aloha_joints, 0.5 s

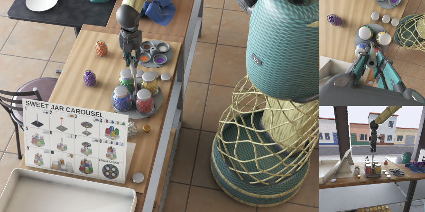R joints 156 23 15 117 -36 -49 -18, 643 -240 1085, 1 1 -100, -74 67 0, 20. Torso joints 628. Base. Camera 1120 879 2388, -28 -53 -80, -87 50 -3
[2.725, 0.402, 0.259, 2.034, -0.628, -0.860, -0.309, 0.18, 0.628, 0.000, 0.000, 0.000]

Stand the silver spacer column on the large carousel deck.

[2.593, 0.371, 0.220, 2.072, -0.705, -0.683, -0.254, 0.08, 0.628, 0.000, 0.000, 0.000]
